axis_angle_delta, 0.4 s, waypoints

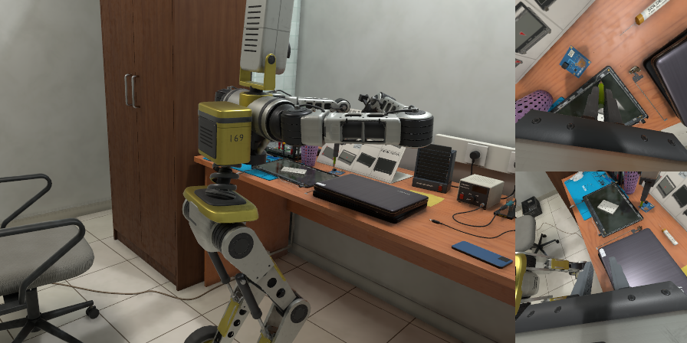R 379 -54 997, 0 71 -71, 100 0 0, 30. L 589 243 858, -1 3 -100, -62 -78 -1, 10. Base. Camera -632 -1185 1320, 48 83 -29, 87 -49 4

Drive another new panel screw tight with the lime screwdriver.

right position: 0.0 0.0 0.0
left position: 0.0 0.0 -0.4; rotation: -0.80 -0.53 -0.27 0.1; gripper: 0.0
base: 0.0 0.0 0.0
